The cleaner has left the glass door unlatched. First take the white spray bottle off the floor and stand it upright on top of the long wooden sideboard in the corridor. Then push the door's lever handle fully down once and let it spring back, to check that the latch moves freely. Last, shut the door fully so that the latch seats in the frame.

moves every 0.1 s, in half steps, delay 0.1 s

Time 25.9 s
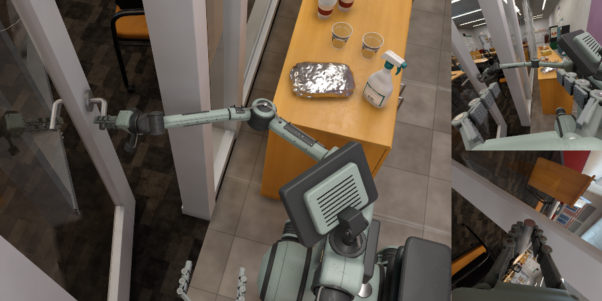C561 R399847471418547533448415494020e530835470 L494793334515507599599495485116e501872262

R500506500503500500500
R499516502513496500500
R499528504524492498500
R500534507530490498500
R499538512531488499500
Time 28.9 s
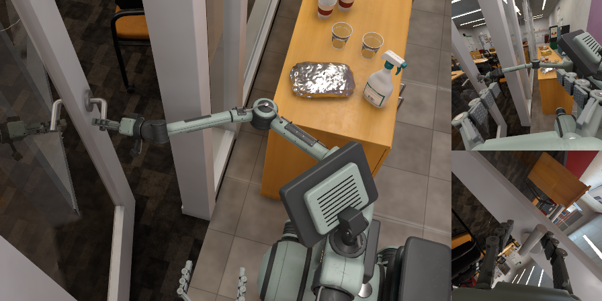C561 R399852472417542537448418477058e531838471 L495793334515507599599495485116e501872262

R499478492473508499500
R500472497477506500500
R500482497487504500500
hold
R500502500
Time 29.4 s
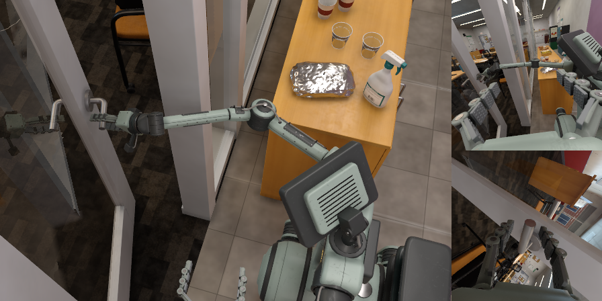C561 R399847471419548534447415493058e530835469 L494793334515507599599495485116e501872262

hold
R502500501500500500460
R500500500500500500460
R500500500500500500460
hold
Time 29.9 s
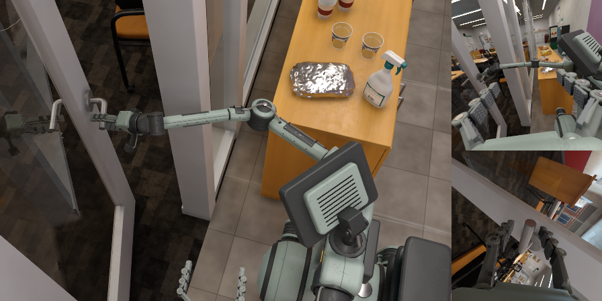C561 R399847471419548534447415493048e530835469 L494793334515507599599495485116e501872262

R500500500500500500460
R500500500500500500464
hold
hold
hold
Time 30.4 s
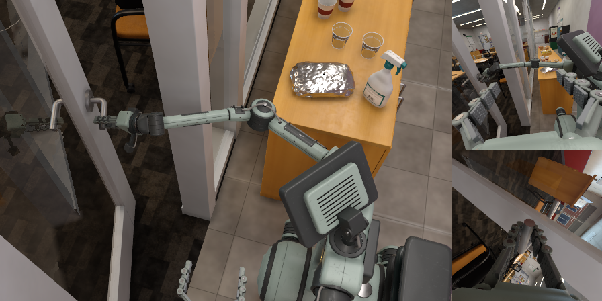C561 R399847471419548534447415493020e530835469 L494793334515507599599495485116e501872262

hold
R503504500
R521502499500502500500
R541502496500506500500
R565502494500510500500
R579502492498512499500
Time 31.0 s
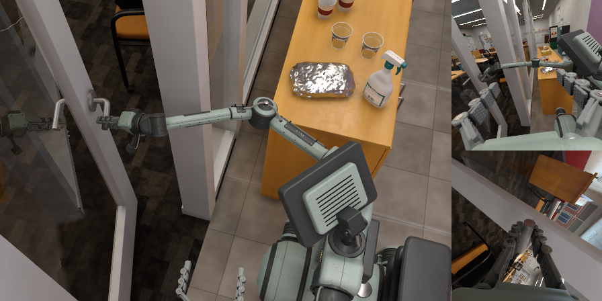C561 R404847470420547537448415495019e534836474 L494793334515507599599495485116e501872262

R585504487498512499500
R587504486498512499500
R583504483498512499500
R582504482500512500500
R579504480501512498500
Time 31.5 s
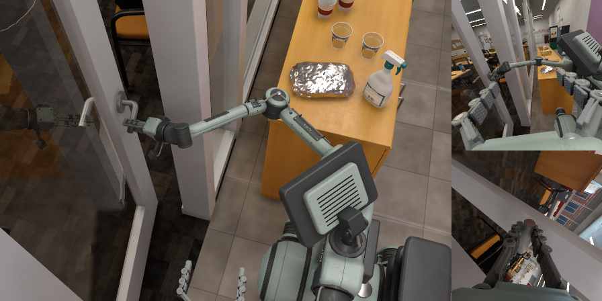C561 R425847467425547546448415502019e542836482 L494793334515507599599495485116e501872262

R576504480500512497500
R566504480498510499500
R553504483500508500500e512490507
R540504488501506498500e511494509
R526504492e508500506
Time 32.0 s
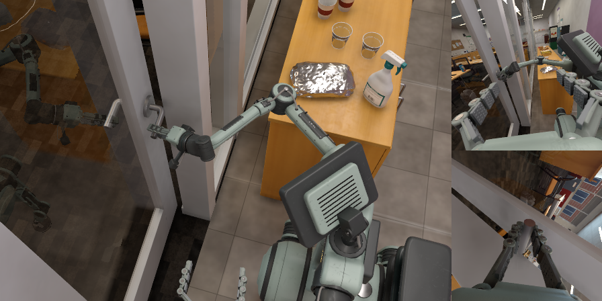C561 R445847462431547555448415509019e547835485 L495793334515507599599495485116e501872262

R516504495500502500500
R510504497
R502504501
hold
hold
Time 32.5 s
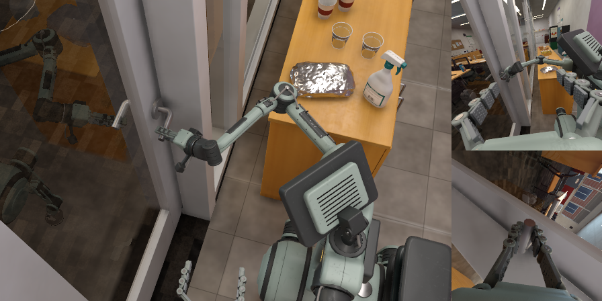C561 R450847460433548557448415510019e548835486 L494793334515507599599495485116e502872262

R503504500500500500540
hold
hold
hold
hold
hold
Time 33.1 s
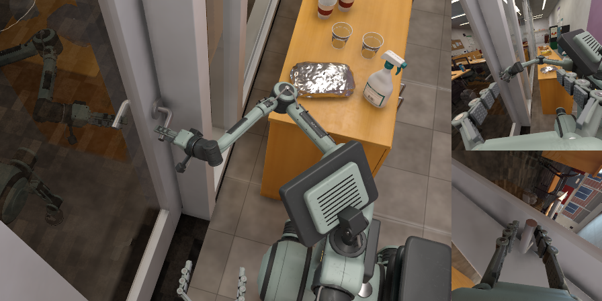C561 R450848460433548557448415510043e548835486 L494793334515507599599495485116e502872262

hold
hold
R510492493
R529478475
R550468461500498500500
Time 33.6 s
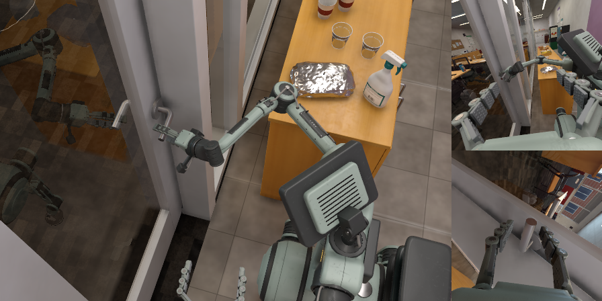C561 R452846458433548557448415510060e548835486 L494793334515507599599495485116e502872262

R562468455500496500500e515454504
R570476458501492498500e531438512
R575484462500488497500e539458518
R572490469498486499500e540484520
R561496476498486499500e535496517
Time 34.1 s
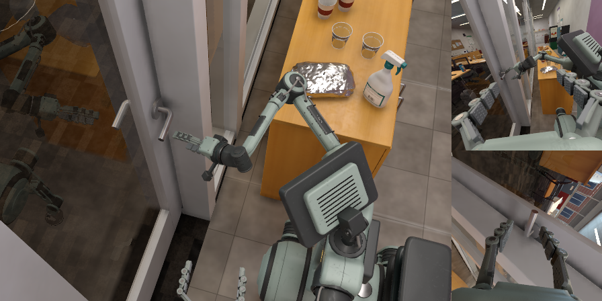C561 R472839446427547550448415505059e556824490 L494793334515507599599495485116e501872262

R541500483500490497500
R516500492
hold
R500500500
hold
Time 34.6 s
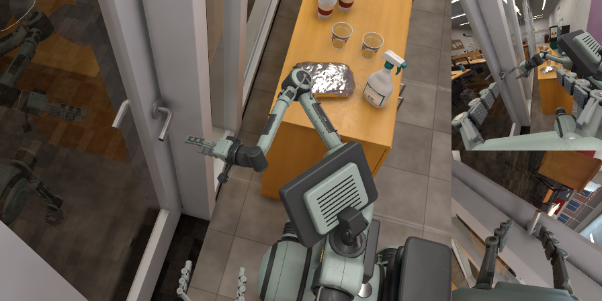C561 R478839444426548547447415503059e559824491 L494793334515507599599495485116e501872262

hold
hold
hold
hold
hold
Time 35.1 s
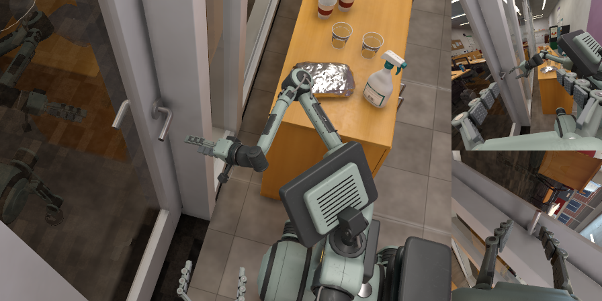C561 R478839444426548547447415503059e559824491 L494793334515507599599495485116e501872262

hold
hold
hold
hold
hold
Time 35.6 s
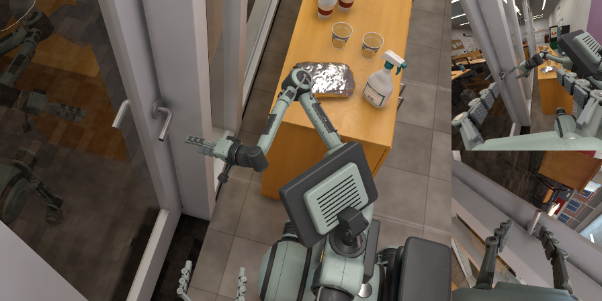C561 R478839444426548547447415503059e559824491 L494793334515507599599495485116e501872262

done
